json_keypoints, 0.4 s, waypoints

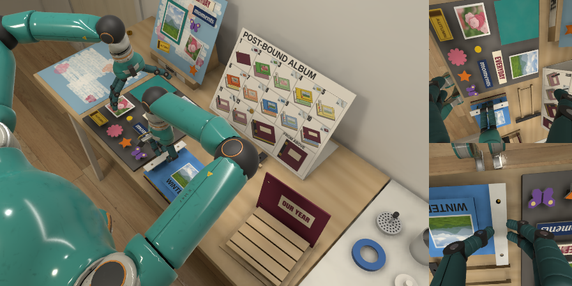R 441 70 57, 0 1 -100, 10 99 1, 18, tips 0 -18 145, 12 17 146, -12 17 146. L 505 224 171, 16 -11 -98, 93 -31 19, 126, tips 0 94 133, 12 -93 134, -12 -93 134. Base. Camera 46 -483 963, 46 41 -79, 67 -74 1
{"right": {"points": [440.9, 69.2, 177.0, 439.1, 50.8, 56.9, 443.0, 88.9, 57.1], "thumb": [0.0, -18.5, 144.7], "index": [11.5, 16.9, 146.5], "middle": [-11.5, 17.1, 145.9]}, "left": {"points": [486.1, 236.7, 288.8, 573.3, 200.8, 184.7, 437.2, 246.4, 157.5], "thumb": [0.0, 94.1, 132.6], "index": [11.5, -92.9, 134.5], "middle": [-11.5, -93.1, 134.0]}, "base": [0.0, 0.0, 0.000]}

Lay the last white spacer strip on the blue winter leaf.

{"right": {"points": [440.3, 68.9, 168.6, 439.8, 58.4, 48.5, 442.2, 82.0, 48.7], "thumb": [0.0, -1.4, 138.0], "index": [11.5, 2.0, 141.2], "middle": [-11.5, 4.0, 140.7]}, "left": {"points": [486.1, 236.5, 288.9, 573.2, 200.5, 184.8, 437.1, 246.2, 157.5], "thumb": [0.0, 93.7, 133.1], "index": [11.5, -93.1, 134.7], "middle": [-11.5, -93.1, 134.6]}}
